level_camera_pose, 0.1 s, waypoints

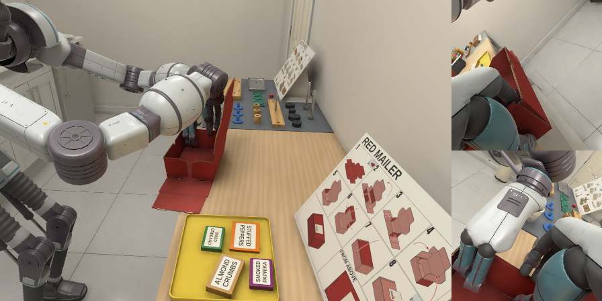R -40 498 1106, 1 100 2, 15 -2 99, 30, tips 21 33 153, 30 83 154, 6 83 154. L -111 572 1145, 13 98 -13, 21 10 97, 7, tips 22 -48 151, 30 -76 154, 6 -75 153. Base. Camera 1460, 1 47 88, 100 -3 0
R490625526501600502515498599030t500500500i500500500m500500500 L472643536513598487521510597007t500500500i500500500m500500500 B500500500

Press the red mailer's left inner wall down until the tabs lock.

R490629526500600500515500599033t500499500i501502501m500505503 L473644536513598488521510597000t499495501i500506500m500508498
